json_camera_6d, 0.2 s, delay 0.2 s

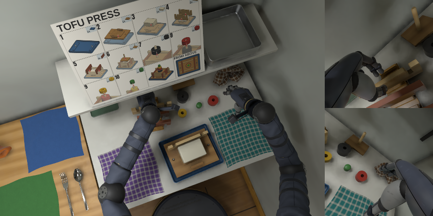R 295 -15 1059, -1 30 95, -33 -90 28, 96, tips 15 -12 123, 21 106 124, 4 106 125, -13 107 122, -28 104 102. L -52 -16 1138, -1 30 95, 20 94 -29, 27, tips 15 -26 124, 24 -68 125, 6 -67 125, -10 -40 66, -21 -39 59. Base. Camera 1180, 1 -30 -96
{"right": {"position": [0.295, -0.015, 1.059], "rotation": [-0.943, 0.314, -0.105, -0.331, -0.902, 0.277], "gripper": 0.096, "thumb": [0.015, -0.012, 0.123], "index": [0.021, 0.106, 0.124], "middle": [0.004, 0.106, 0.125], "ring": [-0.013, 0.107, 0.122], "little": [-0.028, 0.104, 0.102]}, "left": {"position": [-0.052, -0.016, 1.138], "rotation": [0.980, -0.186, 0.070, 0.199, 0.936, -0.290], "gripper": 0.027, "thumb": [0.015, -0.026, 0.124], "index": [0.024, -0.068, 0.125], "middle": [0.006, -0.067, 0.125], "ring": [-0.010, -0.040, 0.066], "little": [-0.021, -0.039, 0.059]}, "base": [0.000, 0.000, 0.000]}

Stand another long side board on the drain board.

{"right": {"position": [0.295, -0.015, 1.059], "rotation": [-0.943, 0.314, -0.105, -0.331, -0.902, 0.277], "gripper": 0.096, "thumb": [0.015, -0.012, 0.123], "index": [0.021, 0.106, 0.124], "middle": [0.004, 0.106, 0.125], "ring": [-0.013, 0.107, 0.122], "little": [-0.028, 0.104, 0.102]}, "left": {"position": [-0.052, -0.011, 1.159], "rotation": [0.980, -0.187, 0.071, 0.200, 0.936, -0.289], "gripper": 0.027, "thumb": [0.015, -0.026, 0.124], "index": [0.024, -0.068, 0.125], "middle": [0.006, -0.068, 0.126], "ring": [-0.010, -0.040, 0.065], "little": [-0.021, -0.039, 0.060]}, "base": [0.000, 0.000, 0.000]}
